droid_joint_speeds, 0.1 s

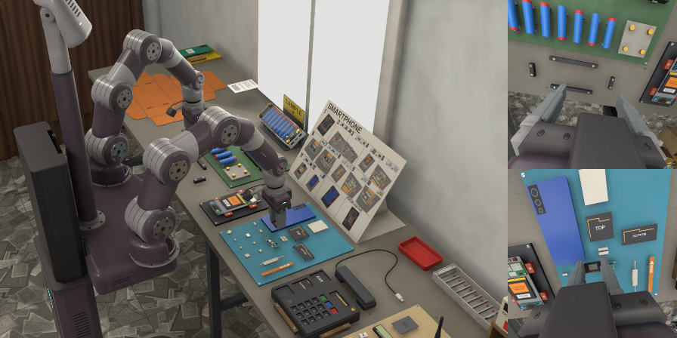R joints -12 23 43 78 -1 32 12, 484 -100 62, 9 1 -100, 1 -100 -1, 31. L joints 25 18 23 99 0 40 -25, 407 348 134, 0 0 -100, 0 -100 0, 94. Torso joints 680. Base. Camera -308 -1447 1354, 38 72 -58, 89 -46 0

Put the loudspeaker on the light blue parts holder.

[0.18, 0.21, 0.01, -0.13, 0.03, -0.09, -0.20, 1.00, 0.00, -0.01, 0.00, 0.01, 0.00, 0.00, 0.00, 0.00, 0.000, 0.000, 0.000, 0.00]
